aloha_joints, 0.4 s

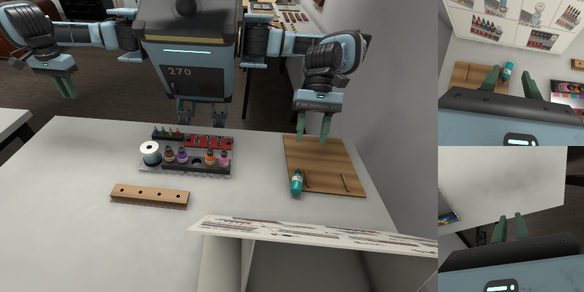R joints 128 77 -76 126 -74 107 -125, 373 -355 170, 1 0 -100, -5 -100 0, 19. L joints 139 86 -97 127 -107 67 -139, 501 393 168, 66 -4 -75, -7 -100 -1, 48. Torso joints 384. Base. Camera 925 183 543, -70 -5 -71, -10 100 2
[2.430, 1.500, -1.701, 2.219, -1.868, 1.175, -2.432, 0.44, 2.234, 1.336, -1.322, 2.205, -1.293, 1.865, -2.174, 0.17, 0.384, 0.000, 0.000, 0.000]

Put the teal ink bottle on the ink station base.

[2.258, 1.630, -1.798, 2.228, -1.952, 0.824, -2.648, 0.44, 2.234, 1.335, -1.323, 2.205, -1.294, 1.865, -2.174, 0.17, 0.384, 0.000, 0.000, 0.000]
